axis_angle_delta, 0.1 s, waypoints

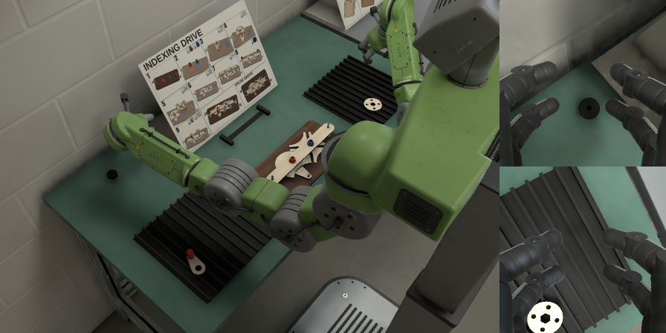R 426 -515 126, 28 -33 -90, -47 -87 17, 33, tips 18 -25 147, 18 24 147, -18 27 146, -18 -26 146. L 788 171 87, 58 -47 -67, -63 -78 0, 44, tips 19 30 147, 18 -30 147, -18 -30 147, -18 30 147. Base. Camera -116 693 1114, 42 -47 -78, -75 -66 0

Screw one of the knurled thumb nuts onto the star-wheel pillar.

right position: 0.0 0.0 0.0; rotation: 0.30 0.11 0.95 0.8; gripper: 3.3; thumb: -0.1 0.0 -0.1; index: 0.0 0.0 0.0; middle: 0.0 0.0 0.0; ring: 0.0 -0.1 -0.1
left position: 0.0 0.0 -0.2; gripper: 4.4; index: 0.0 0.0 0.0; middle: 0.0 0.0 0.0; ring: 0.0 0.0 0.0
base: 0.0 0.0 0.0
